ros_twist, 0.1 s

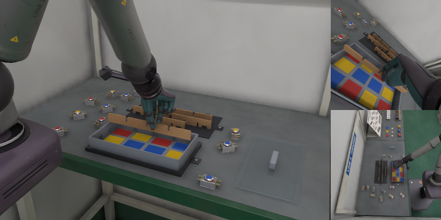R 411 -185 74, 3 0 -100, 100 4 3, 0, tips 15 40 124, 24 55 125, 6 54 126, -10 43 56, -22 41 51. Camera -325 -510 501, 84 33 -43, 37 -93 0

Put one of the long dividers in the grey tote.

twist: {linear: {x: 0.000, y: 0.004, z: -0.044}, angular: {x: 0.00, y: 0.00, z: 0.00}}
gripper: {position: 0.000}
thumb: {thumb_x: 0.000, thumb_y: 0.000, thumb_z: 0.000}
index: {index_x: 0.000, index_y: 0.000, index_z: 0.000}
middle: {middle_x: 0.000, middle_y: 0.000, middle_z: 0.000}
ring: {ring_x: 0.000, ring_y: 0.000, ring_z: 0.000}
little: {little_x: 0.000, little_y: 0.000, little_z: 0.000}
